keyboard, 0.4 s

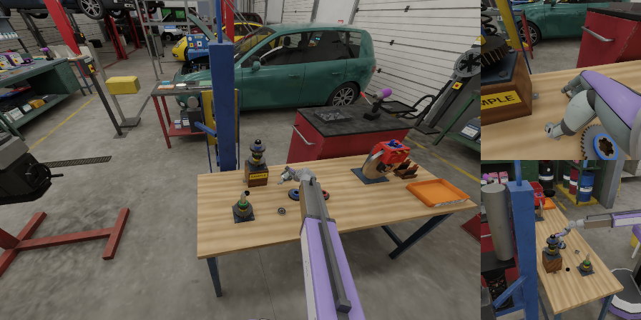R 247 780 783, -54 82 18, 37 4 93, 44, tips 15 5 122, 15 91 122, 6 36 87, -9 32 78, -18 32 70. Camera 861, 0 63 78, 100 0 0

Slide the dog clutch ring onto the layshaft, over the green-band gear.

> d45 f10 w44 i2 e8 l1
